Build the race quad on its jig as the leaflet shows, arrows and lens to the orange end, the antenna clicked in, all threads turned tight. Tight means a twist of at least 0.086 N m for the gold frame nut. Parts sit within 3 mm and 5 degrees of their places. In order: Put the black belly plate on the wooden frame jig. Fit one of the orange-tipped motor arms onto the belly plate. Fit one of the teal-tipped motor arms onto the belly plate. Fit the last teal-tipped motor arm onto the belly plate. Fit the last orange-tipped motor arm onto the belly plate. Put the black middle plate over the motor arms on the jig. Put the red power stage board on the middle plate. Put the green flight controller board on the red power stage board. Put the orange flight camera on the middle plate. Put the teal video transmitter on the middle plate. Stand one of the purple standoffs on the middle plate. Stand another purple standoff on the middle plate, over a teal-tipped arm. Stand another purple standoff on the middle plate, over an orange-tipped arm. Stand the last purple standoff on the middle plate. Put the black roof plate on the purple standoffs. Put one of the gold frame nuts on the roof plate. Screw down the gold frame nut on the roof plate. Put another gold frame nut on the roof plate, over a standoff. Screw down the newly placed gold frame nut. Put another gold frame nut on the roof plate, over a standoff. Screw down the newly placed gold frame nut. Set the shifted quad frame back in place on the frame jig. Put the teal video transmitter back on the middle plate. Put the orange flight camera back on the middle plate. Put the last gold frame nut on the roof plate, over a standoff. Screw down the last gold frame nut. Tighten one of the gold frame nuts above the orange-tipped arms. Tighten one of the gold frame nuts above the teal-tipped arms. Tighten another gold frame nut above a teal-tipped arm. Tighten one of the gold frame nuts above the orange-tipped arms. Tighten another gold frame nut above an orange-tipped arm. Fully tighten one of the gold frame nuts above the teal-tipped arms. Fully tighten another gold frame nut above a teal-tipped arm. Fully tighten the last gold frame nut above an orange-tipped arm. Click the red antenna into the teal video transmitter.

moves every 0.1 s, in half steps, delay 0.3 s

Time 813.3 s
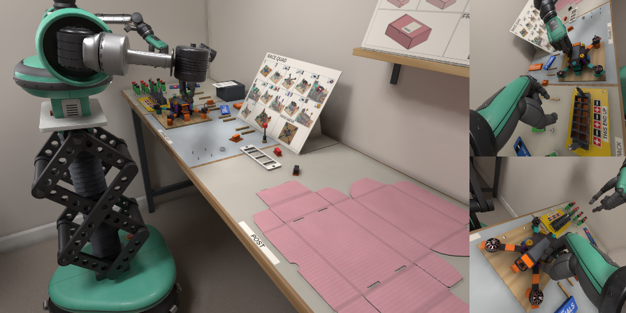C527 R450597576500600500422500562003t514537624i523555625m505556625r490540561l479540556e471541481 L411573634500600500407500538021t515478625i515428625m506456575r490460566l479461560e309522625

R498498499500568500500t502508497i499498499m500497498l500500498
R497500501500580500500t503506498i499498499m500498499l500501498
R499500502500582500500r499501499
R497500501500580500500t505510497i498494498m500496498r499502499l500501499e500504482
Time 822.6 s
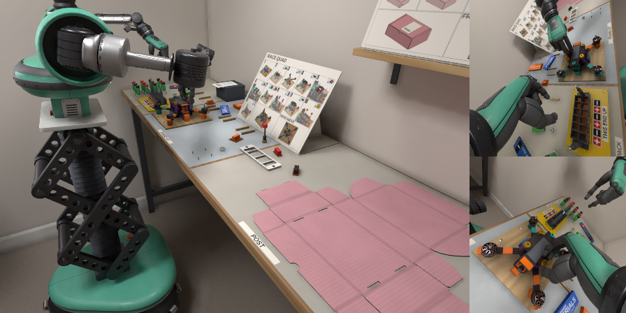C527 R450596576500600500427499568021t515529624i524566625m506565625r490540566l479539559e470544479 L411573634500600500407500538021t515478625i515428625m506456575r490460566l479461560e309522625

hold
hold
hold
Rt500504500i500495500m500495500
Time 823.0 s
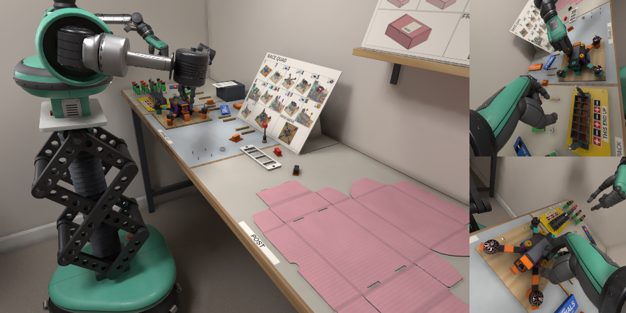C527 R450597576500600500424500565022t515528624i524566625m507565625r490540566l479539559e470543480 L411573634500600500407500538021t515478625i515428625m506456575r490460566l479461560e309522625

hold
R501500498t500504500i500495500m500495500
Rt500504500i500495500m500495500
R498502499500498500500
R498502499500502500500t500504500
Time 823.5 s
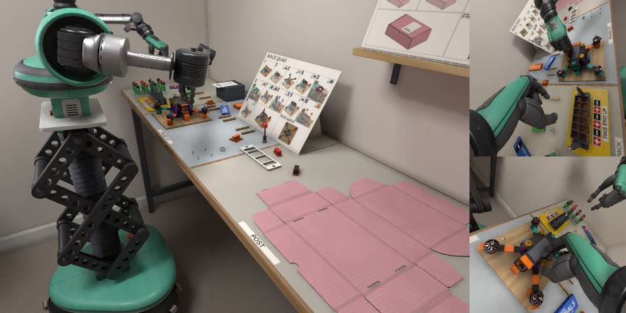C527 R450597576500600500424500565015t515531624i524561625m507561625r490540566l479539559e470543480 L411573634500600500407500538021t515478625i515428625m506456575r490460566l479461560e309522625

R500502500500522500500t500503499i499498499m500498499
R500502500500546500500t501510497i499495498m499495498r500501498l501500498
R500502500500570500500t500502500i500499500m500499500r500501500l501500500e511476458
R500500500500580500500t501507498i499497499m500497498r500500499l500500499
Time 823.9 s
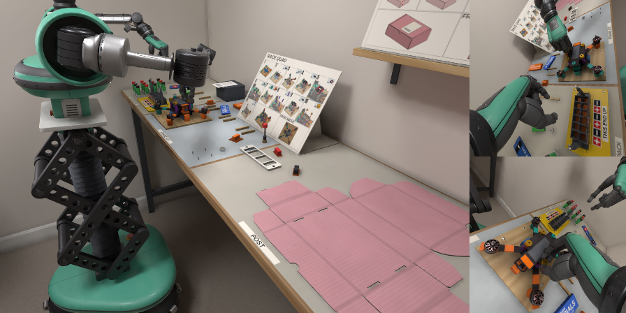C527 R450597576500600500426500567009t515533625i524557625m507557626r490540566l478539559e470543480 L411573634500600500407500538021t515478625i515428625m506456575r490460566l479461560e309522625

R498498499502554501500t503514496i498493498m500494497r500500497l500500498
R497498501502522501500t503518493i498491497m499492496
Rr500500497l501501497
Rt502516494r500500497
